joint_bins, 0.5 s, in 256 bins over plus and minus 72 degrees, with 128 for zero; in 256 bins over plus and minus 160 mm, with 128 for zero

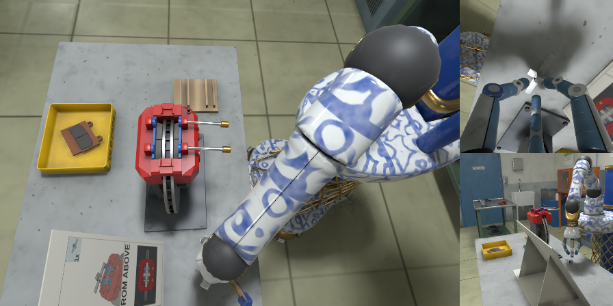R joints -28 51 3 85 -4 43 45, 523 271 61, 1 0 -100, 98 -21 1, 28, tips 0 -22 147, 19 11 147, -19 11 146. Torso joints 541. Base. Camera 570 286 754, -21 -36 -91, -95 28 11

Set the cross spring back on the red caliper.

128 136 128 126 129 122 129 51 128 128 128 128 128 128 128 128 128 128 128 128 128
